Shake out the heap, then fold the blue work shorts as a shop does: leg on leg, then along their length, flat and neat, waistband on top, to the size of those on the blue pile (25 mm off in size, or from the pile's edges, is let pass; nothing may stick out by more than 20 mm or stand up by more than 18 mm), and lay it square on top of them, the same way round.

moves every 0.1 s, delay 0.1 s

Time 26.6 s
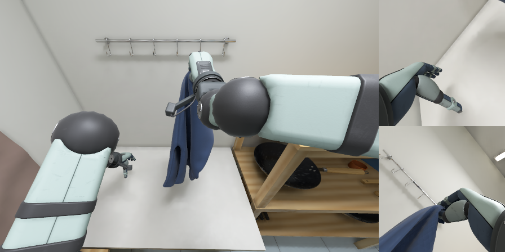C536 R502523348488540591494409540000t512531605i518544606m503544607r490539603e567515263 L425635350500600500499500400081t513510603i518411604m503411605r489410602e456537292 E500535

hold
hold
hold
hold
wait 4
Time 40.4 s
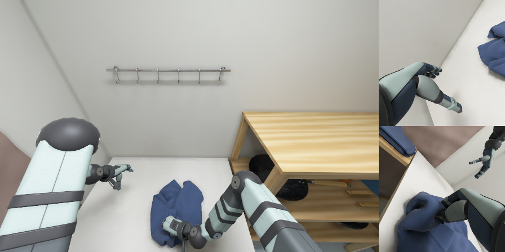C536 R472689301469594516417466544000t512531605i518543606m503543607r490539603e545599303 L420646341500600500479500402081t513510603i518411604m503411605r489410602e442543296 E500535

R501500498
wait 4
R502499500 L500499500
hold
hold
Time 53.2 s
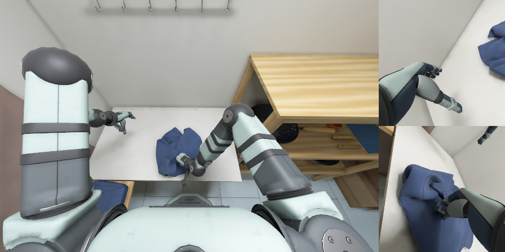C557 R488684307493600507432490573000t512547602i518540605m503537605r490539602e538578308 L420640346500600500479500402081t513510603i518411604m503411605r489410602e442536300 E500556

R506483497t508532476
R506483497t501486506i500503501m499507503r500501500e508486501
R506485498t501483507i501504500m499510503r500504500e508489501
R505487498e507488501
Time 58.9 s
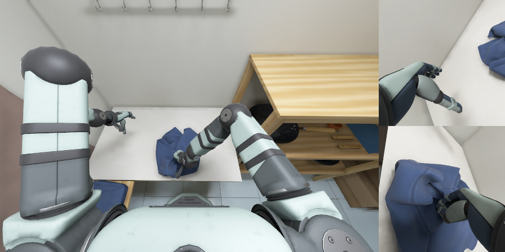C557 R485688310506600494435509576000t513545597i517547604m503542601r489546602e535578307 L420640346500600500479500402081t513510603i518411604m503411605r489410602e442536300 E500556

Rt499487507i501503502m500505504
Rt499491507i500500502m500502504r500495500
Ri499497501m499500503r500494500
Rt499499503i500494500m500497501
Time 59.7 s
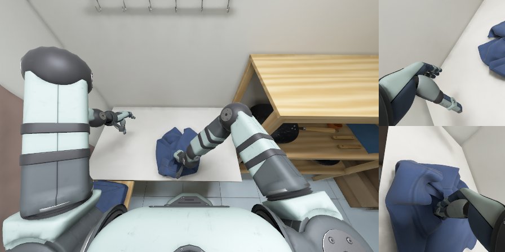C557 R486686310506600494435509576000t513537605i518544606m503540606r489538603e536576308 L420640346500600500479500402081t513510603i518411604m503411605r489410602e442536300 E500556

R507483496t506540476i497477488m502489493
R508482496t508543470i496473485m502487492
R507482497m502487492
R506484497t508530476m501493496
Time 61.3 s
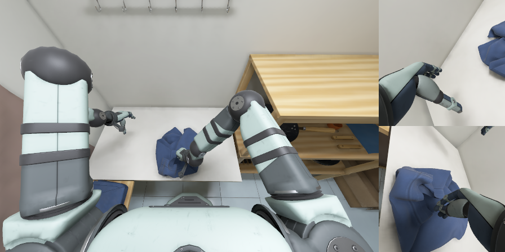C557 R490675308506600494435509576000t512549601i519539602m503537601r489542603e539567308 L420640346500600500479500402081t513510603i518411604m503411605r489410602e442536300 E500556

R500499499499500499500t498488504i501500500m499506503r500501500
R499499501496501497500t498485505i502505501m499508503r500503500
R498499502493502495500t497483505i502507502m499510503r500504500
R498498503491502493500t497479505i502513502m499513503r500508500
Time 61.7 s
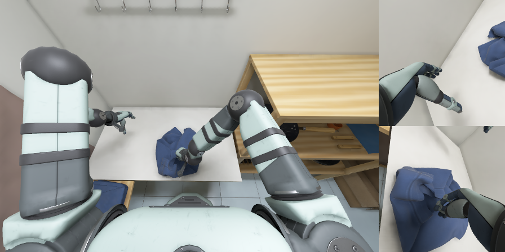C557 R489675309510599488437515576000t512548601i520540602m503539601r489544602e538566308 L419639346500600500479500402081t513510603i518411604m503411605r489410602e442536300 E500556

R497498503489502492500t496482505i502508502m499509503r500503500
R496498504489502491500t496481504i502509502m499509502r500505500
R496499504488502490500t499492501i500502501m500503501r500501500
R497499504488502490500t501494500i499504501m501505501r500504500
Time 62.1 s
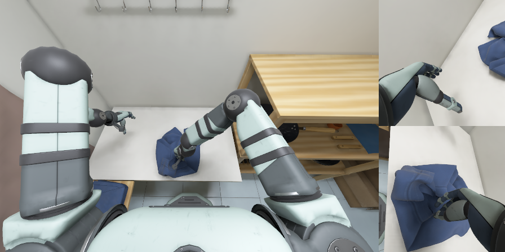C557 R488675310521594472442535573009t509528606i522551604m502550604r489550602e533564307 L420640346500600500479500402081t513510603i518411604m503411605r489410602e442536300 E500556

R497499504487503490500t502499499i498501500m501501500r500501500
R496499503487503490500t502496499i499503500m501504500r500504500
R496499503488502491500t501499499i498501500m500501500r500501500e485512496
R497499503489502492500t501496500i499504501m500504501r500504500e487516496
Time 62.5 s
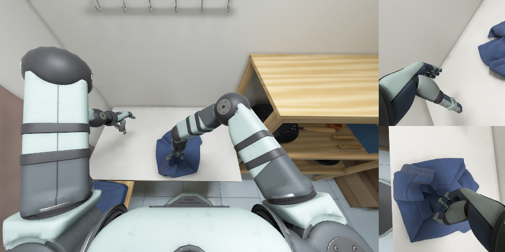C557 R487674311533583455451556567015t511525605i520553604m503553604r489553602e527567305 L420640346500600500479500402081t513510603i518411604m503411605r489410602e442536300 E500556

R498499503491502492500i498503501e488518497
R499499502492502493500t501494500i499506500m500505500r500506500
R499499500494501496500t501492500i499508500m500508500r500508500
R500499499t501490499i499509500m500510500r500510500
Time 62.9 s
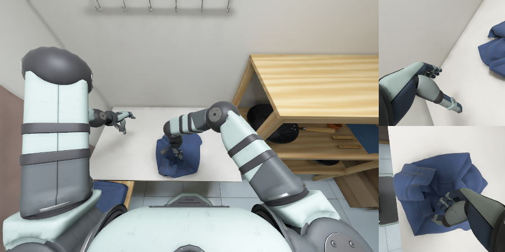C557 R486674312539574444458568560027t512520605i518559605m503559605r489559603e523573303 L420640346500600500479500402081t513510603i518411604m503411605r489410602e442536300 E500556

Rt501489499i499510500m500511500r500511500
Rt500492500
hold
hold
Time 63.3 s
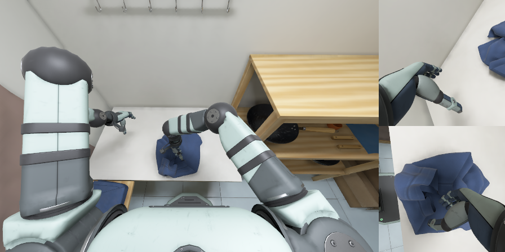C557 R486674312539573444458568560048t512509605i517569605m503570605r489570603e523573303 L420640346500600500479500402081t513510603i518411604m503411605r489410602e442536300 E500556

R502503499500501500500
R503507497500502500500
R504511495500503500500
R504514494500504500500
R504516495501505500500
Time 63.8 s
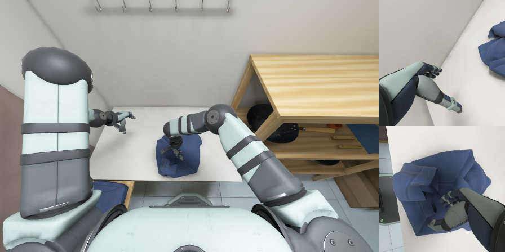C557 R486677311537573443460568561049t512508605i517569605m503570605r489570603e523576303 L420640346500600500479500402081t513510603i518411604m503411605r489410602e442536300 E500556

R505516495501505500500
R504514495500505500500
R504511495500504500500
R504507494
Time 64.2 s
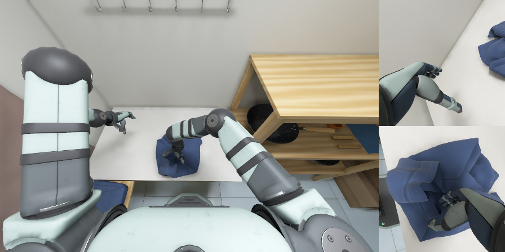C557 R487684310533573440465568564049t512508605i517569605m503570605r489570603e524581303 L420640346500600500479500402081t513510603i518411604m503411605r489410602e442536300 E500556

R505503492
R505501490
R506500488
R506500488
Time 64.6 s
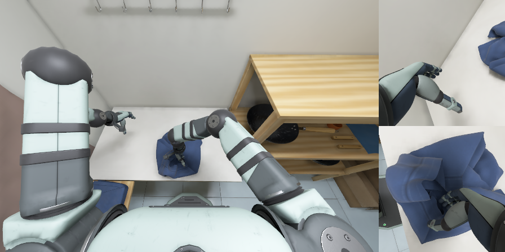C557 R489685307532573440466568565049t512508605i517569605m503570605r489570603e526581304 L420640346500600500479500402081t513510603i518411604m503411605r489410602e442536300 E500556

R506500489m501500501
R504501493
R503500496i501501501
hold
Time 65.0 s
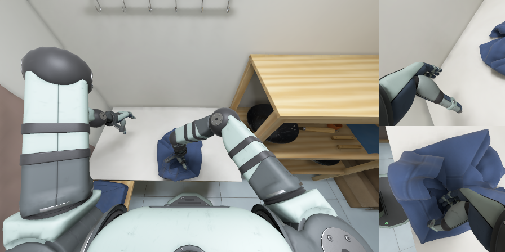C557 R490686303532573440465568565049t512508605i517569605m504570606r489570603e527580305 L420640346500600500479500402081t513510603i518411604m503411605r489410602e442536300 E500556

hold
hold
Rr500500499
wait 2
Ri499500500
Rt500502500m500497500r500497501
Rt500506500i500496500m500493500r500494501
Rt500509500i500493500m500490500r500491500
R501500499t500511500i500490500m500494500r500495500
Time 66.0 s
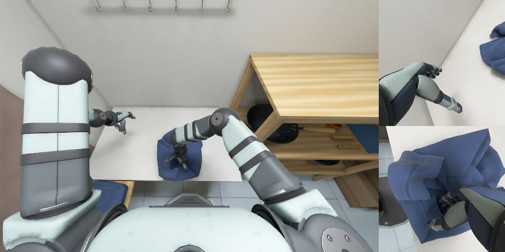C557 R491686303532573440465568565042t512512605i518568606m504565606r489566602e527580305 L420640346500600500479500402081t513510603i518411604m503411605r489410602e442536300 E500556

Rt500504500i500494500m500494500r500495500
Rt500504500i500494500r500495500
Rt501506499i500494499m500497499r500493500
Rt500501499i500497499r500497500
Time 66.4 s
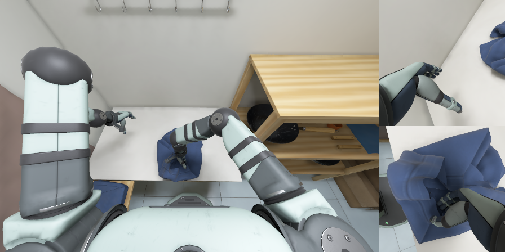C557 R491686303533573440466568565026t512519605i518559606m504558606r489559602e527580305 L420640346500600500479500402081t513510603i518411604m503411605r489410602e442536300 E500556

R501500498t500501500r500500499
R502501496i500501500r500501500
R503503494r500501500
R504503493
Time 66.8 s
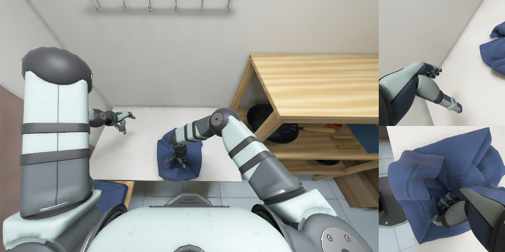C557 R491686303533573440465568565023t513521605i518557605m504557605r489557602e527581305 L420640346500600500479500402081t513510603i518411604m503411605r489410602e442536300 E500556

R504503494
R503501496m499500501
hold
hold
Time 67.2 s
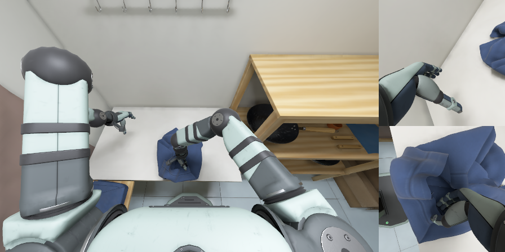C557 R492687301533573440465568565023t513522605i518557605m503557605r489557602e528581305 L420640346500600500479500402081t513510603i518411604m503411605r489410602e442536300 E500556

Rt500503500i500498500m500497500r500497500
Rt500506500i500495500m500494500r500495500
Rm500494500
Rt500505500i500495500m500494500r500495500
Rt500505500i500495500m500494500r500495500
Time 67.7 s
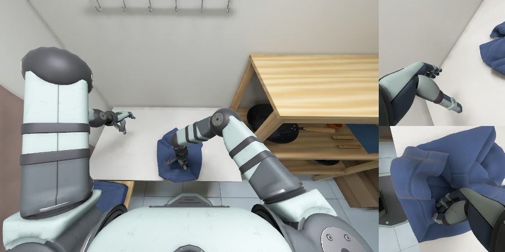C557 R492687301533573440466568565013t513527605i518553605m503551606r489553602e528581305 L420640346500600500479500402081t513510603i518411604m503411605r489410602e442536300 E500556

Rt500505500i500495500m500494500r500495500
Rt500505500i500495500m500494500r500495500
Rt500505500i500495500m500494500r500495500
Rt500505500i500494500m500494500r500495500
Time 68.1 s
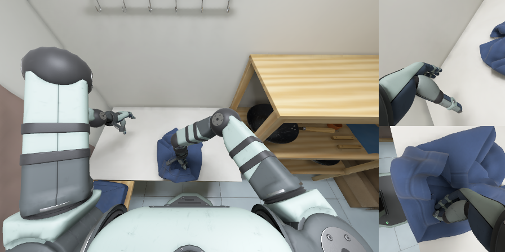C557 R492687301533573440466568565000t513532605i518547606m503544606r489546602e528581305 L420640346500600500479500402081t513510603i518411604m503411605r489410602e442536300 E500556

Rt500506500i500494499m500495499r500495500
Rt500506499i500494498r500495500
Rt501514494i499491496m501495497r500495500
Rt504530484i498483492m502490494
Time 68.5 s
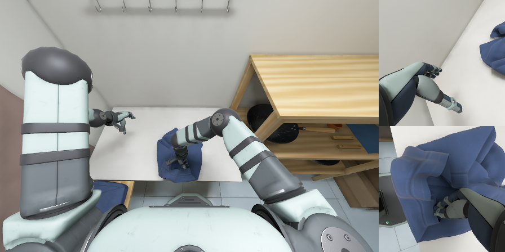C557 R492687301533573440466568565000t512536605i518543605m503540606r489540602e528581305 L420640346500600500479500402081t513510603i518411604m503411605r489410602e442536300 E500556

Rt507540471i497476486m502486491
Ri497474485
Rt508535474i497476486
Rt507532475
